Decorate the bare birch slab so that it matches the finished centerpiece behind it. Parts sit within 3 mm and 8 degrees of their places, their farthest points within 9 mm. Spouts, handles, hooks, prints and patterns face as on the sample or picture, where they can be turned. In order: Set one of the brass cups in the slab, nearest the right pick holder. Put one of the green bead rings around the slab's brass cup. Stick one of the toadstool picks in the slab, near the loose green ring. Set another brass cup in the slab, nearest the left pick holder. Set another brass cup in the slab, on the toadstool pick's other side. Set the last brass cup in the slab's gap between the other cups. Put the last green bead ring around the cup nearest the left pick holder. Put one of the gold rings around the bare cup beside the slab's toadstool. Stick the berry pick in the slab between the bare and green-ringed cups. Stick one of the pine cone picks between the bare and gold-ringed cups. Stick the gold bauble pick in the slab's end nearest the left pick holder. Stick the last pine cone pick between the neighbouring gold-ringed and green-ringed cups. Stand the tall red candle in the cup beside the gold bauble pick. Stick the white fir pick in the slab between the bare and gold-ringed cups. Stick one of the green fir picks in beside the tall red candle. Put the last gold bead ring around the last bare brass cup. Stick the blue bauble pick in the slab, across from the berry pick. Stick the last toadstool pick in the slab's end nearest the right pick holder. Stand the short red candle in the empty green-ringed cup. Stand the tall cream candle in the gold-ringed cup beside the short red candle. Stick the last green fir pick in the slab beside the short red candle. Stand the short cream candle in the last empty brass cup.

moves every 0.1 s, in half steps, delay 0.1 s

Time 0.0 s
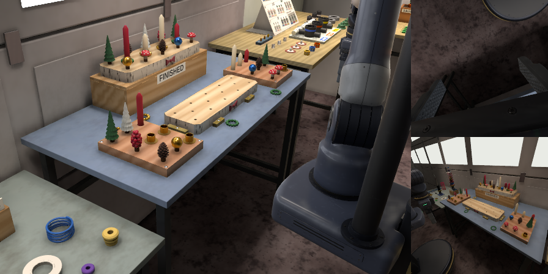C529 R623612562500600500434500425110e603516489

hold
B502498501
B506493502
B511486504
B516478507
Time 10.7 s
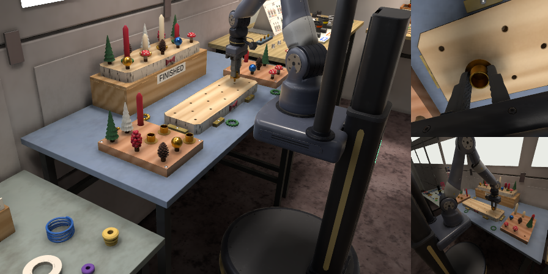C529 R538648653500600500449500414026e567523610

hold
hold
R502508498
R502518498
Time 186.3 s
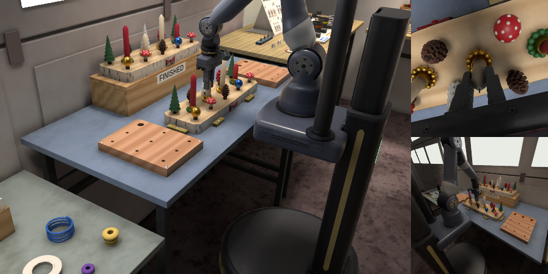C529 R510644606500600500449500414019e558519587

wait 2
R502508500
R502500500
R502496500
R502490500
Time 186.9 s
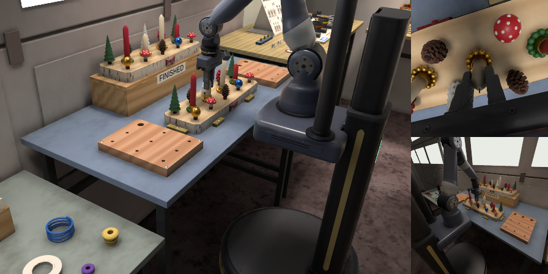C529 R510644606500600500449500414019e558519587

hold
hold
hold
hold
hold
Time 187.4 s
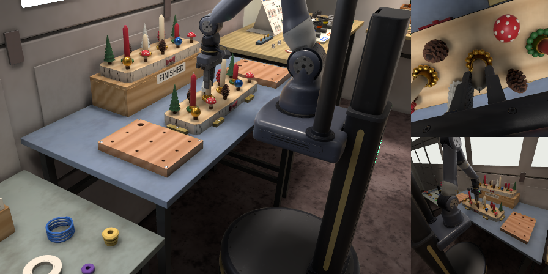C529 R510643606500600500449500414019e559518586

hold
R502500502
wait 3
R502502500
R502506500500500500516
R502506500
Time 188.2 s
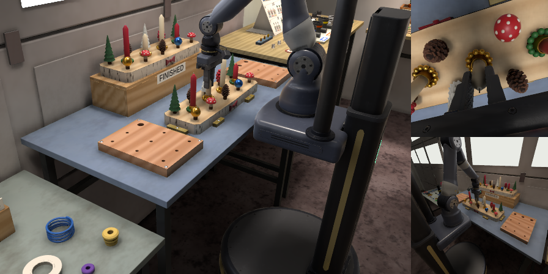C529 R510643606500600500449500414019e558519587

hold
hold
R500494500
R500472500
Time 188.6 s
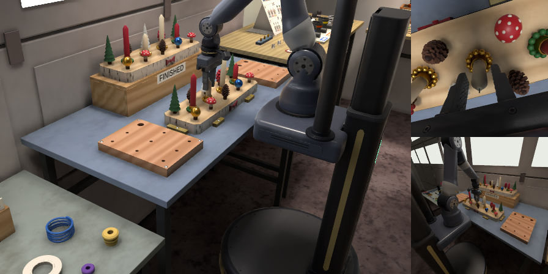C529 R510644606500600500449500414035e558519587

R502444502
R502416502
R500396500
R502388498
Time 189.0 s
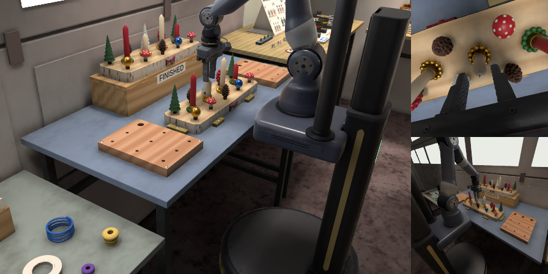C529 R510633606500600500449500414035e566516583

R502390500
R502410502
R500434502
R500466500
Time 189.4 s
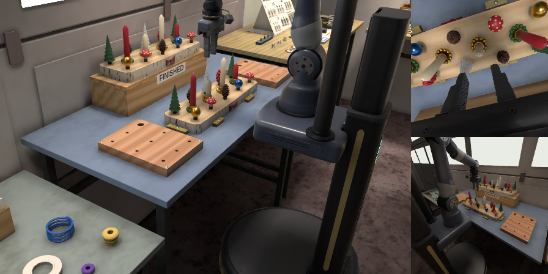C529 R510609606499600500449500414035e581513578

R500488500
hold
hold
hold
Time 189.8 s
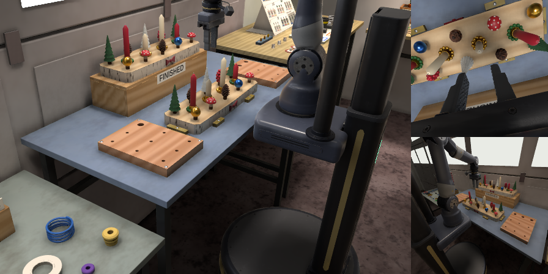C529 R510606606500600500449500414035e581513577

hold
hold
hold
hold
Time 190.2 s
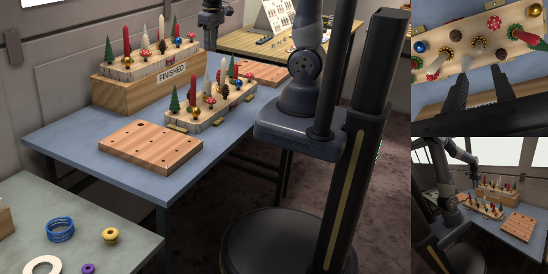C529 R510606606500600500449500414035e581513577

hold
hold
hold
hold
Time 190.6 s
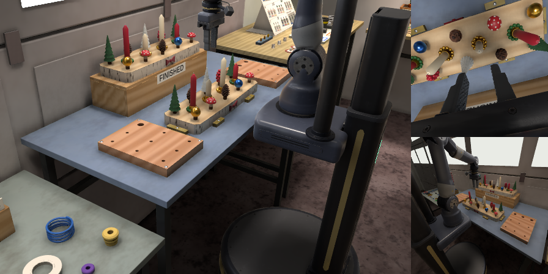C529 R510606606500600500449500414035e581513577

done
